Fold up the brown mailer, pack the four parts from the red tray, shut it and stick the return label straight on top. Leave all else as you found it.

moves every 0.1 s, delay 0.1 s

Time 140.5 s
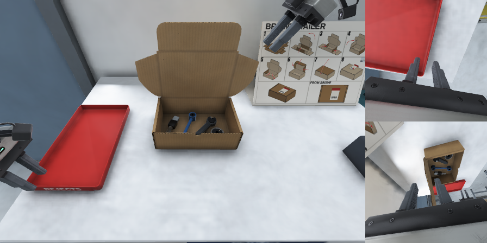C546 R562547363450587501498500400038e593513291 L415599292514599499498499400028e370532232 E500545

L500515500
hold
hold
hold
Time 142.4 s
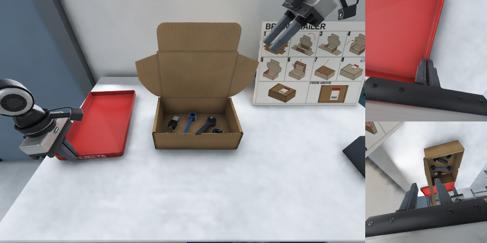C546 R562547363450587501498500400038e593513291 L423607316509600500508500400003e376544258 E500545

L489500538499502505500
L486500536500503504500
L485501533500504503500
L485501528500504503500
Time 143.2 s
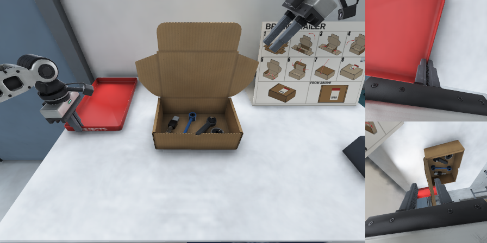C546 R562547363450587501498500400038e593513291 L414607343502600500500500400003e387547277 E500545

L497500505
L500500501500500502500
hold
hold
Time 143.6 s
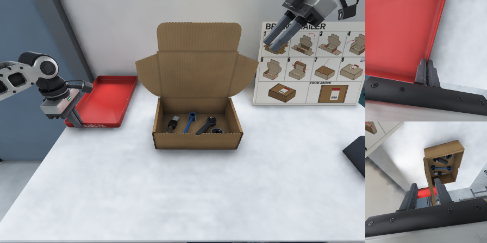C546 R562547363450587501498500400038e593513291 L413607347501600500497500400003e388547279 E500545

hold
hold
hold
L500501500
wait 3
L499501500500500501526
hold
hold
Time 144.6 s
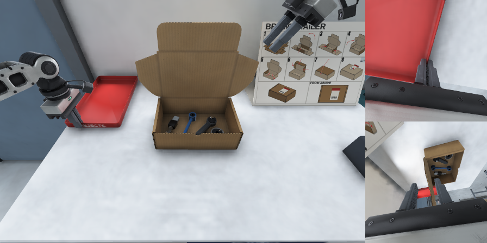C546 R562547363450587501498500400038e593513291 L413607347501600500497500400007e389547279 E500545

hold
hold
hold
L501478500
L503456500
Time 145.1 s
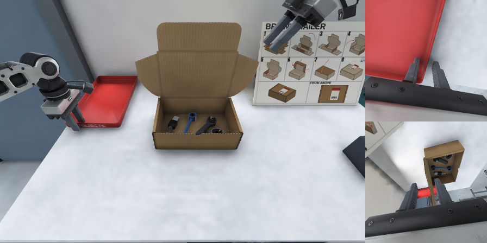C546 R562547363450587501498500400038e593513291 L412607347500600500497500400029e389547279 E500545

L509447500e500480504
L516451499e503479507
L522453499
L526454499500500499500
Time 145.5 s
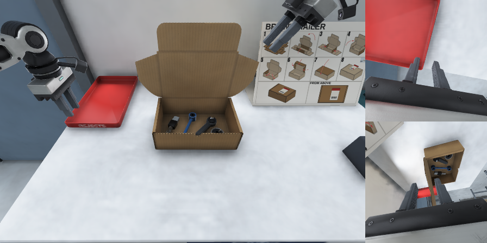C546 R562547363450587501498500400038e593513291 L416587347500600500497500400029e389540280 E500545

L530457501500500496500
L535463503499500491500
L541473506499500483500
L546483510500500475500
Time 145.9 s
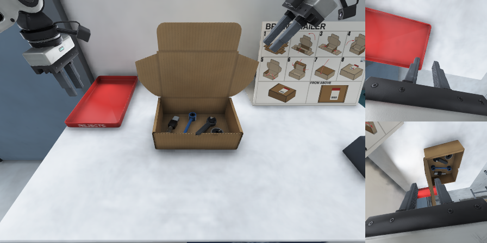C546 R562547363450587501498500400038e593513291 L429569347506600500497500400029e393534285 E500545

L547490513500500471500
L546493515500500470500
L540496520500500469500
L533498526499500469500e516515511
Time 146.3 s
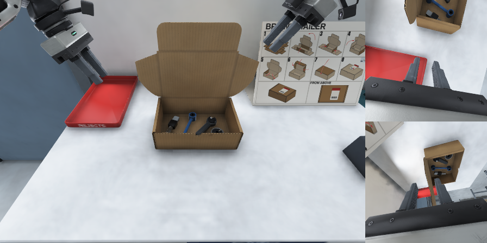C546 R562547363450587501498500400038e593513291 L449563351544590499497500400029e398538289 E500545

L527499531499500469500
L523499531500499471500
L513501520501499482500
L504501507
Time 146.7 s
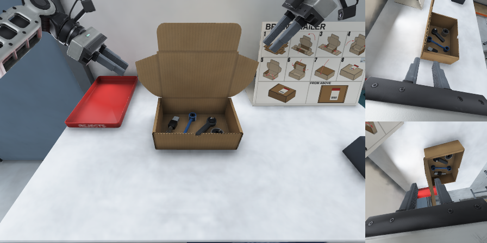C546 R562547363450587501498500400038e593513291 L461563363578562497497499400029e407545295 E500545

hold
L500500500500500500500
hold
hold
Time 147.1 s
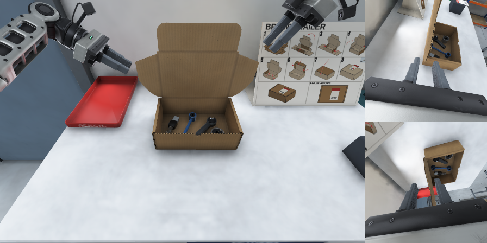C546 R562547363450587501498500400038e593513291 L462563365582557498497500400029e409546296 E500545

hold
hold
L499499500
hold
hold
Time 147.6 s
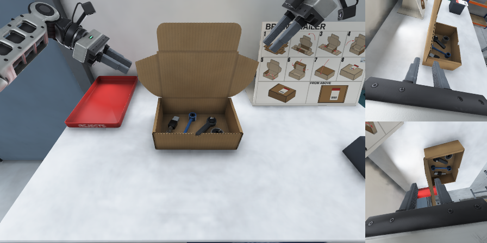C546 R562547363450587501498500400038e593513291 L462563365582557498497500400029e409546296 E500545

hold
R492514500 L510507500500500500510
R484527499500501500500 L520514499
R483530499 L523516499
R486524500 L519513500
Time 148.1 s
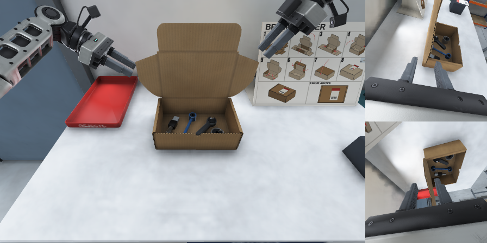C546 R558553362450587501498500400038e594515291 L466566365582557498497500400039e410548296 E500545

R487521500 L516511500
R489519500 L515511500
R494512500 L510507500
R498504500
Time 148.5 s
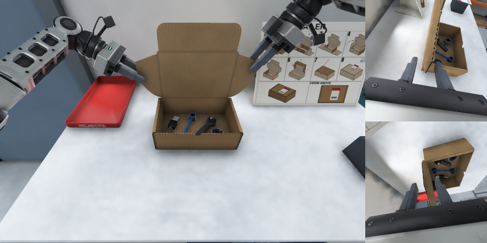C546 R553562362450587501497500400038e596519291 L473571365582557498497500400039e412551297 E500545

hold
hold
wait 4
R500499500500500500462 L500500500500500500461
hold
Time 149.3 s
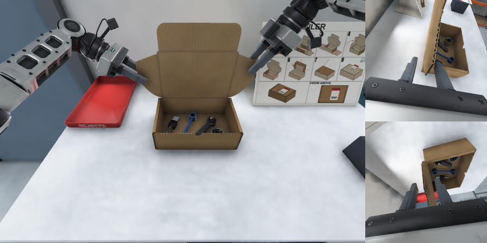C546 R552563362450587501497500400038e596520291 L474571365582557498497500400039e412551297 E500545

R500500500
hold
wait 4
R500501501
hold
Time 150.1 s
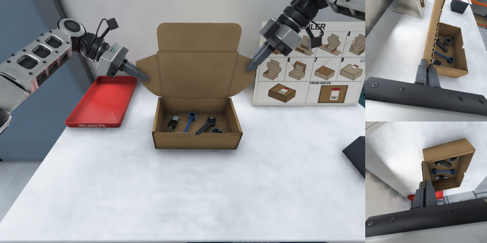C546 R552563362450587501497500400002e595520291 L474571365582557497497500400002e412551297 E500545

hold
R499501497500511500500 L500500497500488500500
R498501493500522500500 L501501493500477501500e461510473
R497501489501528500500 L502501490500472501500e458506468
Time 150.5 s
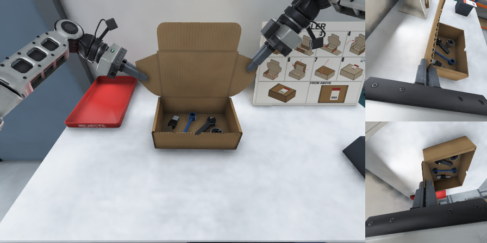C546 R552563362451587506487500401002e597519290 L474571364582558507509500400002e409552295 E500545

R496501490500530500500e523486476 L503501490500471501500
R495501490500530501500 L504501490500470501500
R494501491500530501500 L505501490499471500500
R493501492499530500500 L506501491499471500500e491500490
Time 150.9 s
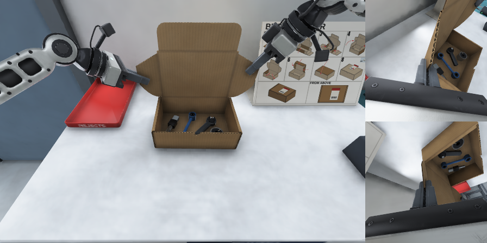C546 R551563357458586527447501415002e608514280 L476571360571557541550501413002e393553283 E500545

R492501493499530500500 L507502492499471500500e501508498
R491501493499530500500 L508502493499471500500e510512506
R491502493500530500500e491483499 L509502494499471500500
R491502493501530500500e489486503 L510503494501471500500
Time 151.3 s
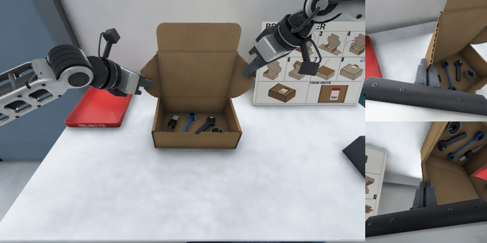C546 R547563354473586543415500447002e608506275 L478571356547557568582501443002e392555281 E500545

R490503493502529501500e489492507 L510503495502471499500
R490504493504529501500e487493509 L510504495504472499500
R490505492506529502500e483491510 L510505495506472498500
R492509488512524502500 L508508493513478497500
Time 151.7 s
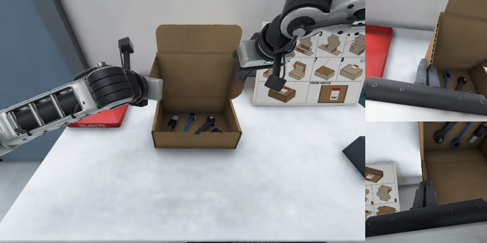C546 R543564351494582557401501487002e604502277 L482572353515551585598501482002e405562288 E500545

R495514483518516502500e494504508 L505512490520485497500
R498518481522509502500e502520511 L501514488524495499500
R499519482523505501500e502527515 L499515489524502501500
R499514487516502501500e499520512 L498511493515504502500
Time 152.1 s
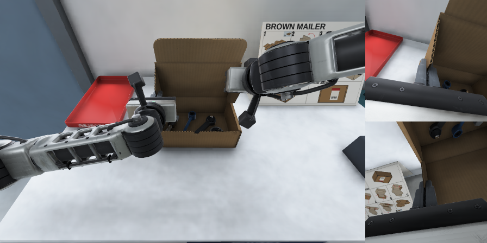C546 R541569344505561579400498508002e601503281 L484576348501521598600499499002e413572288 E500545

L499505497505502501500
hold
hold
R502488488493490495540e516494481
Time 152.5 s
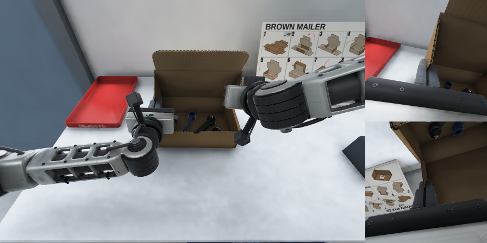C546 R540571341505552585400497508002e600509284 L484578347504511599600500496002e410574284 E500545

R503473476487480489540e531487462
R501460472486475486537e531479453
R499459476485474486500e521477456
R496455481485474486500
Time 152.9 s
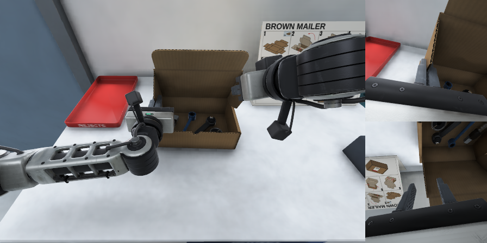C546 R541559332492565575403512480047e609503272 L484577347504512599600500495002e410574284 E500545

R493451485486474487500
R491451488486474487500
R490455492486474486500
R486467503486474486500
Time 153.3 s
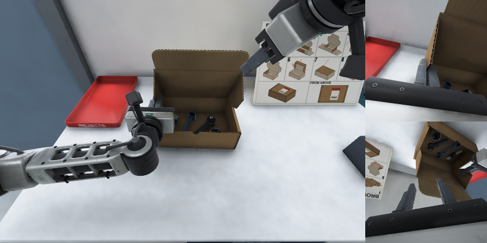C546 R538539326482582555421521443047e612495261 L484578347504512599600500495002e410574284 E500545

R484480515486474486500
R483487523486474486500
R482489525486474486500
R482489525487474486500
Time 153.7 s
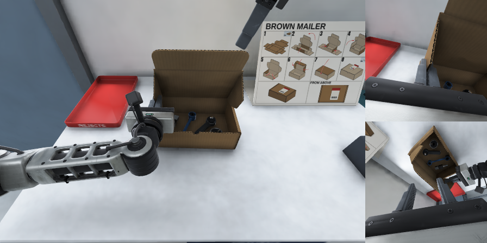C546 R531531332484594529453518414047e599490271 L484578347504512599600500496002e410574284 E500545

R482490525487475487500e443494530
R480493524488477488500e438498527
R478498524490479489500e435507525
R473513520494486493500
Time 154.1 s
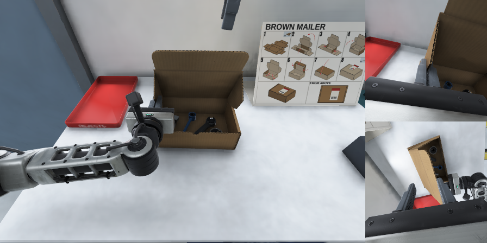C546 R523527342496600506489505401047e576489285 L484578347504512599600500496002e410574284 E500545

R467528516498495497500
R469535506
R474535496501500500500
R485534485
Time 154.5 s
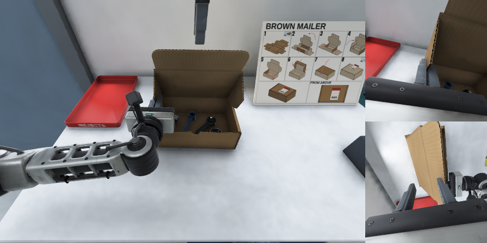C546 R510538347500600501498501400047e558495293 L484577347505512599600500495002e410574284 E500545

R494534477
R499539482
R500545494
R500544511
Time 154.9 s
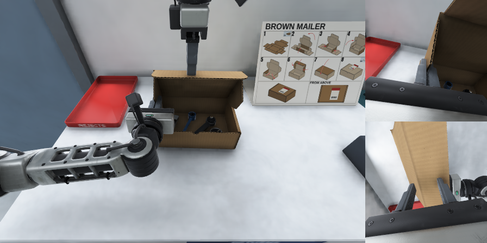C546 R507553340500600501498501400048e563497294 L484578347504511599600500496002e410575284 E500545

R501539524
R501529522
hold
R501503504
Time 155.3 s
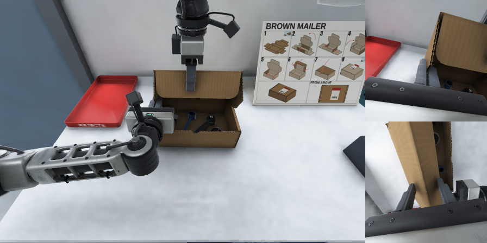C546 R507566346500600501498501400048e562505298 L484578347504513599600500496002e410574284 E500545

hold
L500499500501500501522
hold
hold
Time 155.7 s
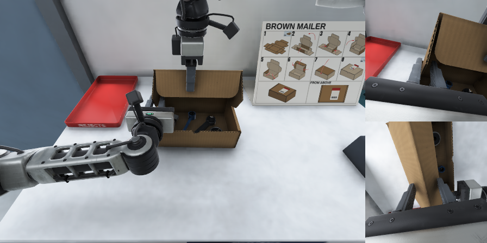C546 R507566346500600501498501400048e562505298 L484578347504512599600501496024e410574284 E500545

L500501500
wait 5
L500501501
hold
L500501500
hold
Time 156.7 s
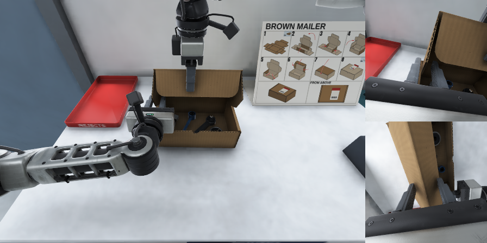C546 R507566346500600501498501400048e562505298 L484578347504512599600501496024e410574284 E500545

hold
L499502494500500499500
L499504486
L499505481
L498505480e497503495
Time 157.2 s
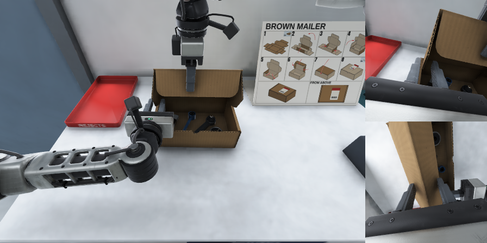C546 R507566346500600501498501400048e562505298 L483579343504512599600500496024e409575283 E500545

L484499484e484495491
L467492489e468486484
L457487492e459479477
R501501501 L456486493e458475473
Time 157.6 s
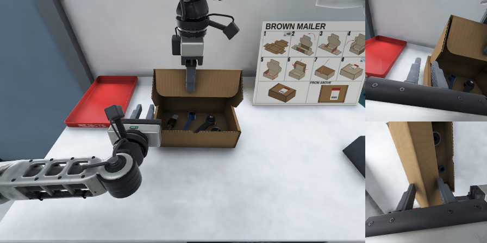C546 R507566346500600501498501400048e562505298 L474578337504512599600500496024e402574279 E500545

R500507498510501499500 L464488500e467476477
R500515493521502499500 L473492508e478479485
R500520488526501500500 L479493513e485483489
R500523487527501500500 L480494514
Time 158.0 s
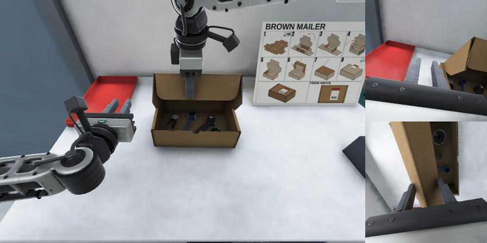C546 R507570344501598521496521402048e565502296 L460573338504512599600500496024e388564270 E500545

R500525487527500499500 L480494514
R500527487527500499500e484488494 L480494514
R501528490526500499500 L479494515
R501528492525500500500 L480494514
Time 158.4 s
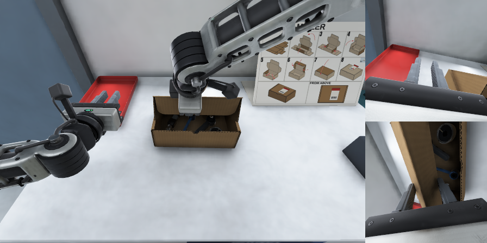C546 R507579339503582558497558418049e564494292 L452570344504512599600500496024e382558265 E500545

R500520496517500500500 L486496510
R500509499507500500500
R500502500
hold
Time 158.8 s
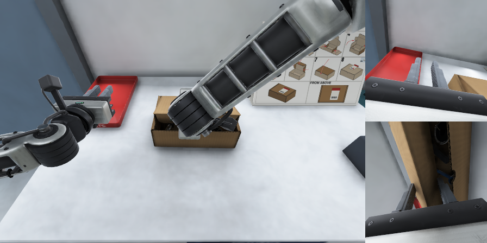C546 R507586337503568573497573432049e555497294 L447569347504512599600500496024e380554262 E500545

R500501500499500500503
R501498496489500500500
R501494490477500500500 L500500500
R500493487469500501500
R499493488467500502500
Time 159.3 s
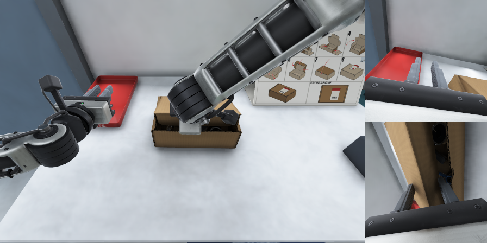C546 R507585335503579561497561421053e560494292 L447569347504512599600500496024e380554262 E500545

R499495492467500502500
R499497493467500501500 L500500500
R499501493468500501500
R500506493469500501500
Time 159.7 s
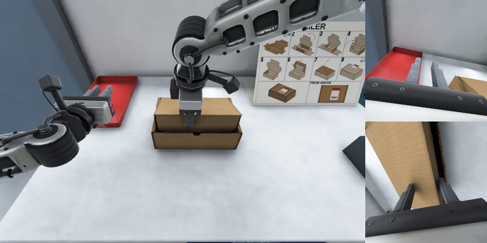C546 R507582331501598519496519402054e567499295 L447569347504512599600500496024e380554262 E500545

R500515494476500501500
R500525495484500500500
R500522497492500500500
R501511498
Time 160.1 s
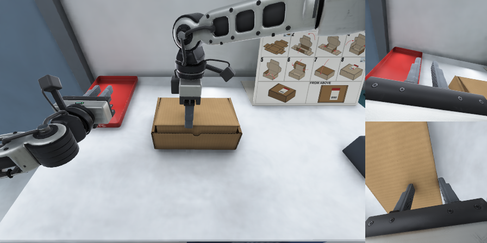C546 R506586330499599486496486401052e565511300 L447569347504512599600500496024e380554262 E500545

R503486499
R507465499
R522463503502500500500
R540477505504499500500e534483487
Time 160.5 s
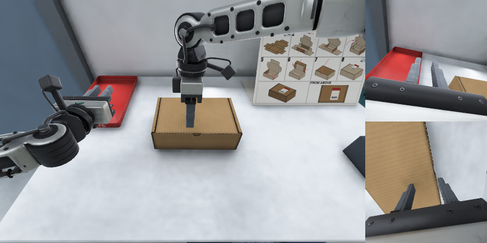C546 R508581329499599483496483402052e567510299 L447569347504512599600500496024e380554262 E500545

R550489508505499501500e541488484
R552494508505500501500
R553495507505500500500
R554495507505500500500
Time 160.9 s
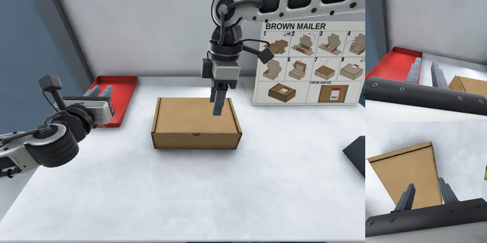C546 R527574331498599490497490401052e583504293 L447569347504512599600500496024e380554262 E500545

R553496508505500500500
R553496508505500500500
R553495508506499500500e532502476
R553495507506499500500e530503475
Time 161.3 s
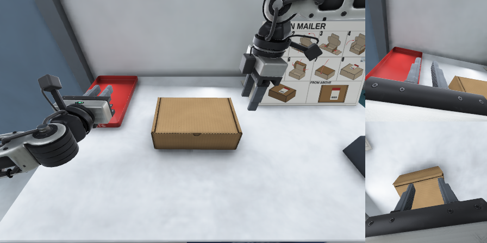C546 R549572334497600498497498400052e599506283 L447569347504512599600500496024e380554262 E500545

R552495507505500500500e527506476
R552496507505500501500e526509476
R553496504507500501500
R553496498508500500500
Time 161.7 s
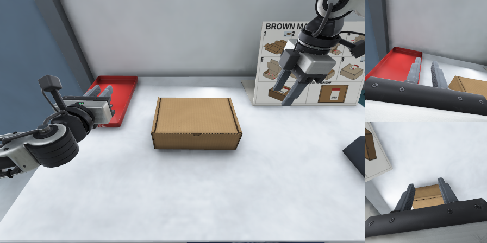C546 R572571337496600506498506400052e611508272 L447569347504512599600500496024e380554262 E500545

R549498488510499501500e532524458
R545498479513499501500e533532448
R542499471515500501500
R539499467515500502500
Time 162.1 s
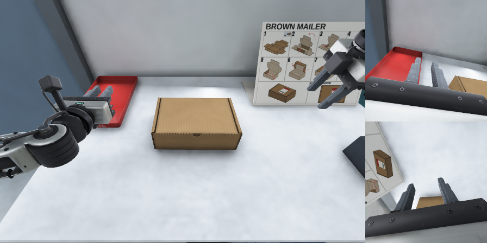C546 R593569332495598521498521402052e625518254 L447569347504512599600500496024e380554262 E500545

R537500464515499502500
R536501463514499502500
R535500462513500501500
R534500461512500501500
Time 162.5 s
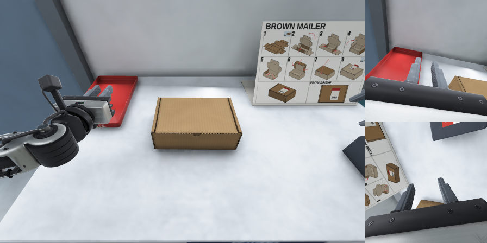C546 R609569317492590543499543410052e630540227 L447569347504512599600500496024e380554262 E500545

R533500460511499501500e479549453
R532500459510499502500e475544460
R531499459510499502500e473537465
R532499458510500501500e473531470
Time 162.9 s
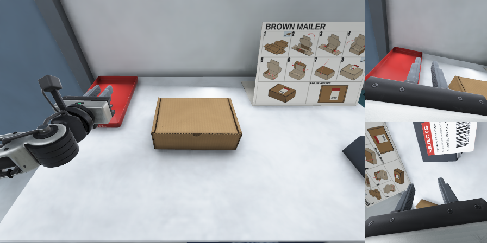C546 R622569300490581558499558418052e622561206 L447569347504512599600500496024e380554262 E500545

R532499458509500501500e475525476
R531499459509500502500e477520481
R521499472506499501500e485512489
R509500488
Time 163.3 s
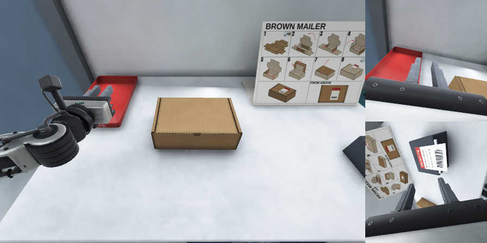C546 R635568282489572569498569428052e610572195 L447569347504512599600500496024e380554262 E500545

R501500499500500500500
hold
R500501501500500501484
R500515502
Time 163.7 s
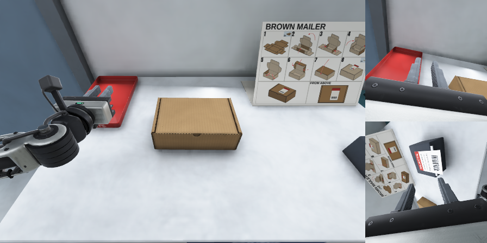C546 R638568279488570570498571429052e609573194 L447569347504512599600500496024e380554262 E500545

R499534503e487512495
R499545503500499500500e483516493
R499546505e486507488
R499536509e495495488
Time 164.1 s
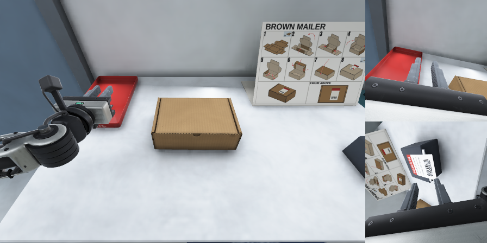C546 R637580280487570570498571429036e605577193 L447569347504512599600500496024e380554262 E500545

R499523514e504488493
R500511518e511485499
R500505518e514483501
R500497512e511487502
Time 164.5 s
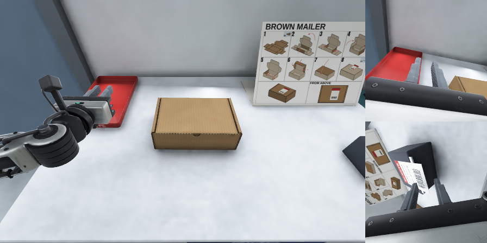C546 R637591285487570570499571429036e605574190 L447569347504512599600500496024e380554262 E500545

R500490504
R500486499
R499486498
R500490499
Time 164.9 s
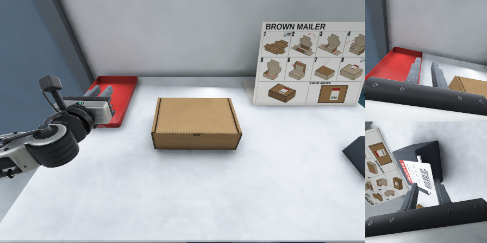C546 R637588288487570570498571429036e609570190 L447569347504512599600500496024e380554262 E500545

R500496500
hold
hold
R500500500500500500464
